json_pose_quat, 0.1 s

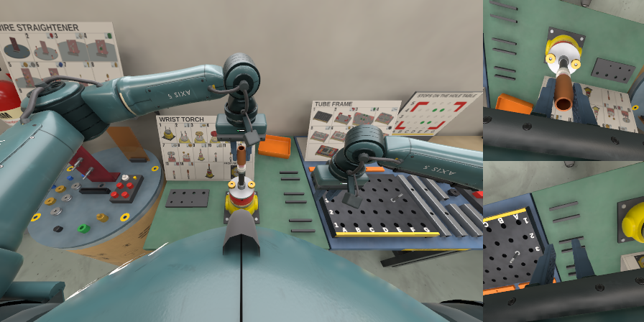R 342 -241 222, 1 -1 -100, 1 100 -1, 26. L 413 0 321, 0 0 -100, 0 100 0, 25. Base. Head 0 49. Camera 108 0 647, 66 0 -75, 0 -100 0
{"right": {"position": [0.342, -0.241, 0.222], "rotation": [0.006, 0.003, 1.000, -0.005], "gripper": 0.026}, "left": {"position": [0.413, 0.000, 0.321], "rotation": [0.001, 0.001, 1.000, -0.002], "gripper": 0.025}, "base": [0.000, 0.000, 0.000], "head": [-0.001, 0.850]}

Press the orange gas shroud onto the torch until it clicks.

{"right": {"position": [0.343, -0.241, 0.223]}, "left": {"position": [0.413, 0.000, 0.317], "gripper": 0.000}, "head": [-0.002, 0.849]}
